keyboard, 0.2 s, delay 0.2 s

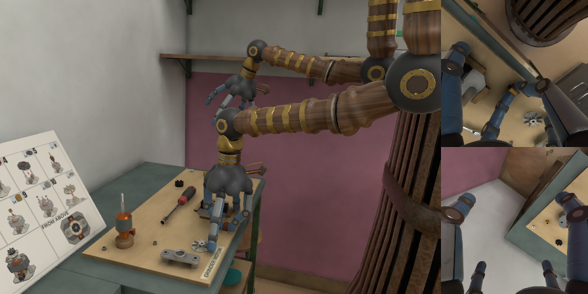R 44 226 1282, -33 91 26, -51 7 -86, 195, tips 0 -107 180, 110 0 178, 0 108 180, -110 0 178. L 32 441 779, -1 100 0, 95 0 -31, 9, tips 0 15 178, 116 0 177, 0 -14 178, -116 0 177. Base. Camera 471, 1 27 96, 100 -4 0

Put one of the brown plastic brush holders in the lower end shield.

R> x13 thumb 0 16 1 index -8 0 0 middle 0 -9 0 ring 10 0 1 L> r9 x9
